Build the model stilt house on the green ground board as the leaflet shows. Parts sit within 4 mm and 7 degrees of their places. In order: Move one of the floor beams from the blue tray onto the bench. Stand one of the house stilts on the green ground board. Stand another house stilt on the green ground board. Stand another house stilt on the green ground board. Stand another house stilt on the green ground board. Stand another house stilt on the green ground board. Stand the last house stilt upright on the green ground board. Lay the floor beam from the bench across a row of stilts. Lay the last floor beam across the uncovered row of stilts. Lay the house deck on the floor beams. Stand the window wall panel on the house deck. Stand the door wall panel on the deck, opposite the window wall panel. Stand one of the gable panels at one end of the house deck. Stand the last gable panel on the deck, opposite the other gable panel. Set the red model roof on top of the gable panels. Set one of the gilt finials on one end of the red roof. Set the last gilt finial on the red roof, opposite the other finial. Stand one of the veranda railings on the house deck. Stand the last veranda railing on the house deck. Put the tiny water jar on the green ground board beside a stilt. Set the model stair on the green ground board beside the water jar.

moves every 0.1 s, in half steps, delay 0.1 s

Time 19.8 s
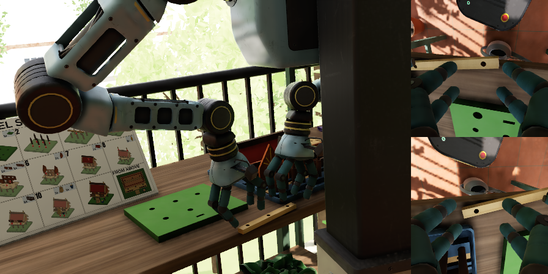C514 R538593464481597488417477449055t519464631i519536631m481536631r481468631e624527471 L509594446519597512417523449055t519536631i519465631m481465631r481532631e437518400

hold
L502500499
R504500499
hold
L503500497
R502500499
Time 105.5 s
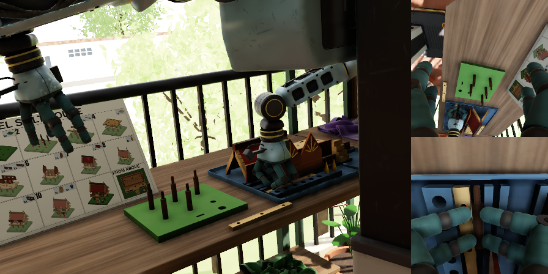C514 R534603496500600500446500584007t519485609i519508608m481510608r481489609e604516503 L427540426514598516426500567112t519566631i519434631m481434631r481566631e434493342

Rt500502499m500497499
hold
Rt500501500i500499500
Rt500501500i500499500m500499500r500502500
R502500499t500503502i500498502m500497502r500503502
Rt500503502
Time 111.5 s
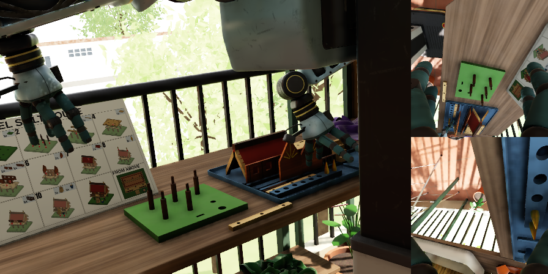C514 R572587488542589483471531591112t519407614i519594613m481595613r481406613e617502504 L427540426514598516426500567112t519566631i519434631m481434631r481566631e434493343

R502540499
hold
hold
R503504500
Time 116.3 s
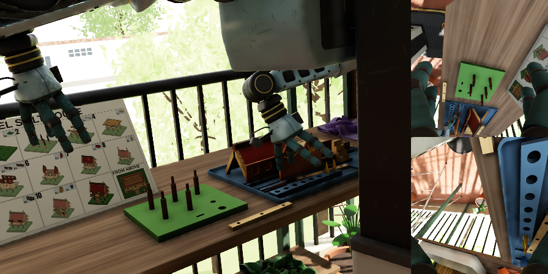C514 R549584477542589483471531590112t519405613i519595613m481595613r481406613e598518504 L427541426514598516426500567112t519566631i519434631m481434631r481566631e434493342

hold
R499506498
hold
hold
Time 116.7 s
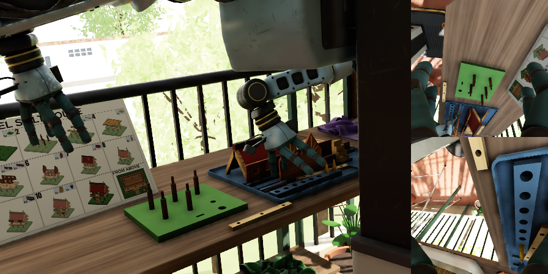C514 R546587476542589483471531591112t519405613i519595613m481595613r481406613e596520503 L427540426514598516426500567112t519566631i519434631m481434631r481566631e434493342

hold
R503510500
R503520500
R504528499
R503530500
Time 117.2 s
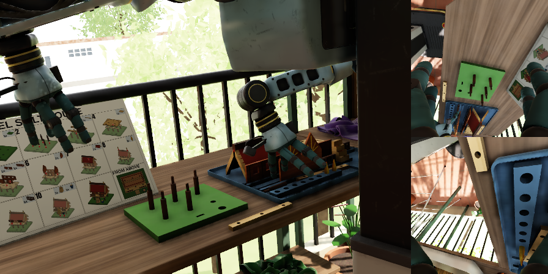C514 R546589476541589483471531590112t519405613i519595613m481595613r481406613e596520503 L427540426514598516426500567112t519566631i519434631m481434631r481566631e434493342

R503524500
hold
R504506499
R506500498
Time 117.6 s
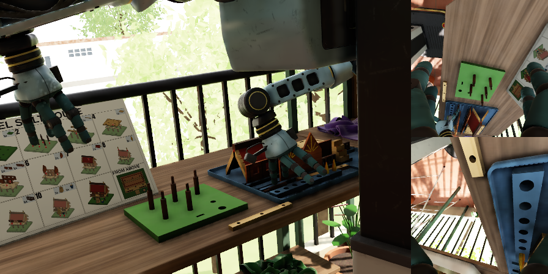C514 R546593476541589483471531591112t519405613i519595613m481595613r481406613e595522502 L427540426514598516426500567112t519566631i519434631m481434631r481566631e434493342

R512500498
R516500497
R522500498
R526500497
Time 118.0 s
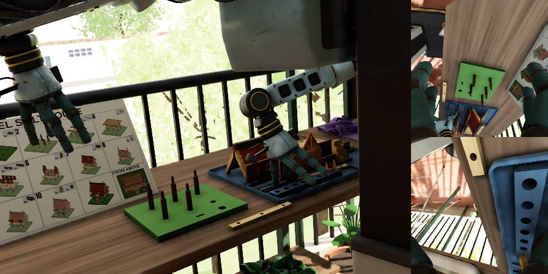C514 R547593476541590483471531591112t519405613i519595613m481595613r481406613e596521502 L427540426514598516426500567112t519566631i519434631m481434631r481566631e434493342

R526500497
R523500496
R519500497i500499500
R514500498
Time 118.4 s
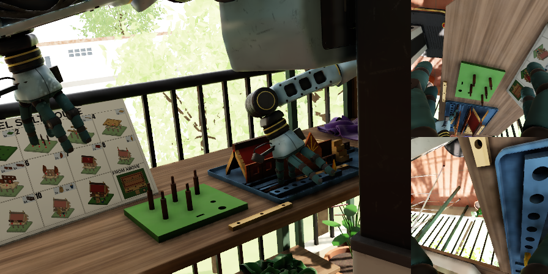C514 R551593476541590483471531591112t519405613i519595612m481595613r481406613e599520502 L427540426514598516426500567112t519566631i519434631m481434631r481566631e434493342

hold
Ri500502498
Ri500504497
Ri500505496
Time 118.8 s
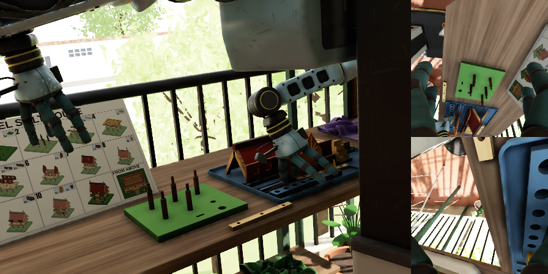C514 R552593476541590483471530591112t519405613i519591615m481595613r481406613e600519502 L427540426514598516426500567112t519566631i519434631m481434631r481566631e434493342

Ri500502498
hold
Ri500499501
hold
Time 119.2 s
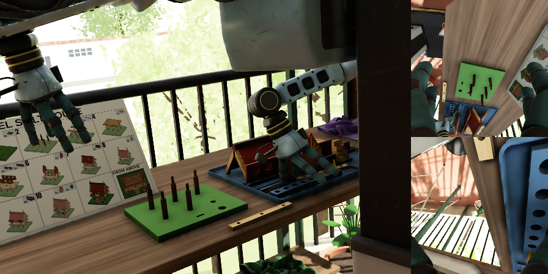C514 R552593476541589483471531591112t519405613i519595612m481595613r481406613e600519502 L427540426514598516426500567112t519566631i519434631m481434631r481566631e434493343

hold
hold
R499492498
R493486495
R477482488
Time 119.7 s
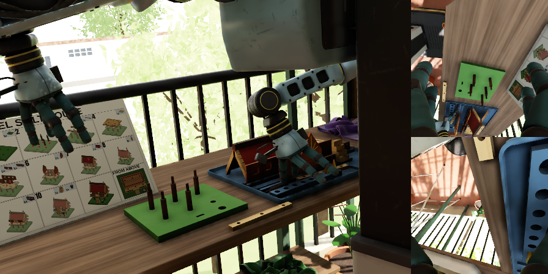C514 R552593476541589483471531591112t519405613i519594613m481595613r481406613e600519502 L427540426514598516426500567112t519566631i519434631m481434631r481566631e434493342

R463484481
R448490475
R443496472
R450504474
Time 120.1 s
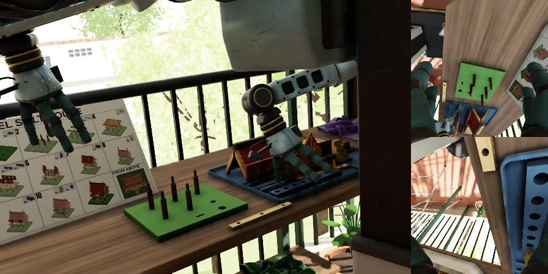C514 R548590473541589483471531591112t519405613i519594613m481595613r481406613e596522502 L427540426514598516426500567112t519566631i519434631m481434631r481566631e434493342

R464510478
R480514485
R491514492
R499512498
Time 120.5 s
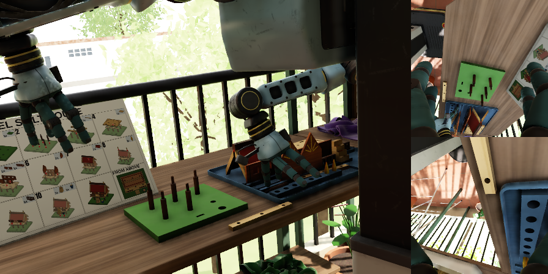C514 R541591470542589483471531590112t519405613i519594613m481595613r481406613e590525500 L427541426514598516426500567112t519566631i519434631m481434631r481566631e434493342

R503508500
R507504502
R512500505
R515500508
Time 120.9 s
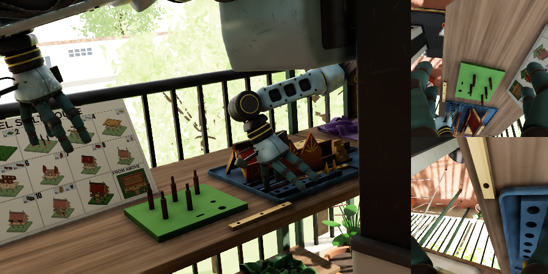C514 R540593470541589483471531591112t519405613i519594613m481595613r481406613e589526499 L427540426514598516426500567112t519566631i519434631m481434631r481566631e434493342

R519500510
R520500512
R520500512
R516500510
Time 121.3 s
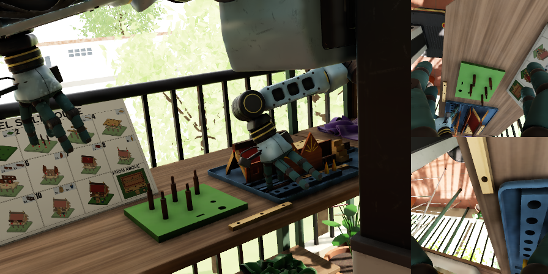C514 R543593471541589483471531591112t519405613i519594613m481595613r481406613e592525500 L427540426514598516426500567112t519566631i519434631m481434631r481566631e434493342

R515500508
R509498505
R504496502
R500488497
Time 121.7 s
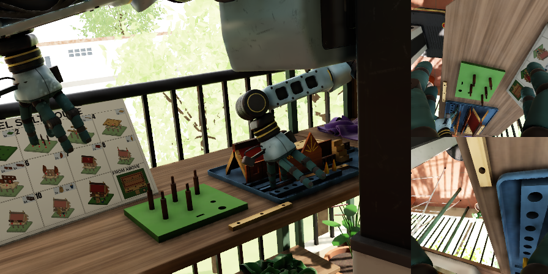C514 R545593473541589483471531591112t519405613i519594613m481595613r481406613e594524501 L427540426514598516426500567112t519566631i519434631m481434631r481566631e434493342

R496478495
R495466494
R493460495e491490511
R496468495
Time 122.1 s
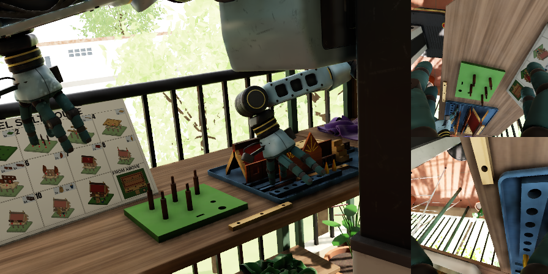C514 R544590472541590483471531591112t519405613i519594613m481595613r481406613e593523501 L427540426514598516426500567112t519566631i519434631m481434631r481566631e434493342

hold
hold
hold
hold
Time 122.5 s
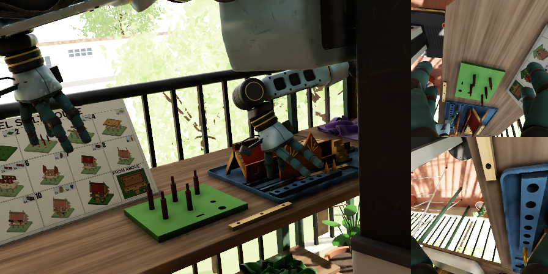C514 R543587472541590483471531591112t519405613i519594613m481595613r481406613e593522502 L427541426514598516426500567112t519566631i519434631m481434631r481566631e434493342

hold
Rt500504503i500496503m500496503r500504503
Rt500512510i500487510m500489509r500513510
Rt500519514i500479514m500479514r500522515
Rt500523515i500476515m500476515r500524515
Rt500518509i500482510m500481510r500518510
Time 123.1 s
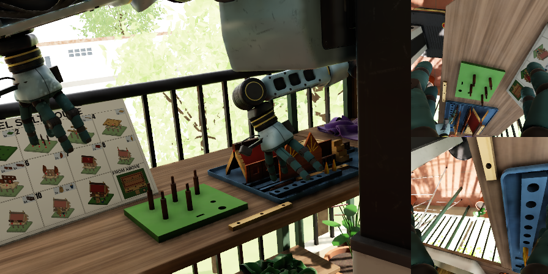C514 R543586472541589483471531591112t519419624i519581623m481582623r481420623e593522502 L427540426514598516426500567112t519566631i519434631m481434631r481566631e434493342

Rt500511505m500488506
hold
hold
hold
